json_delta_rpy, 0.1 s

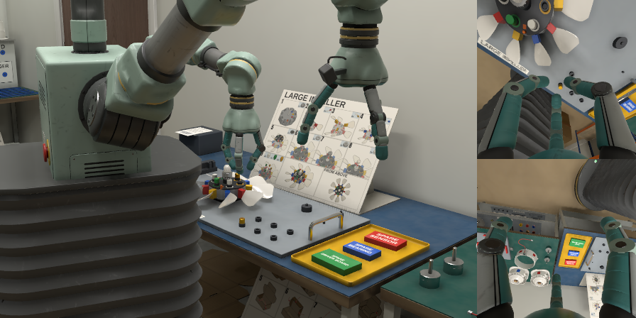R 389 -347 342, 0 0 -100, 0 100 0, 142, tips 0 -82 147, 71 41 147, -71 41 147. L 407 201 144, 0 1 -100, 100 1 0, 29, tips 0 22 147, 20 -11 147, -19 -11 147. Base. Camera -135 -1200 584, 34 90 -27, 93 -36 0

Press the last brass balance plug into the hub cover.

{"left": {"position": {"x": -4.4, "y": -13.3, "z": -13.1}, "rotation": {"roll": 0.0, "pitch": 0.2, "yaw": -1.7}}}
